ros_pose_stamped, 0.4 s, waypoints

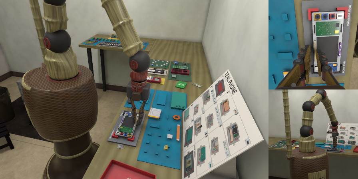R 261 -438 44, 0 1 -100, -74 67 1, 13. Camera -65 -991 577, 42 75 -51, 88 -48 2
pose: {position: {x: 0.2605, y: -0.4382, z: 0.0436}, orientation: {x: -0.407, y: 0.914, z: 0.004, w: 0.001}}
gripper: {position: 0.0129}

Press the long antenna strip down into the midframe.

pose: {position: {x: 0.2604, y: -0.4377, z: 0.0298}, orientation: {x: -0.406, y: 0.914, z: 0.000, w: 0.002}}
gripper: {position: 0.0000}
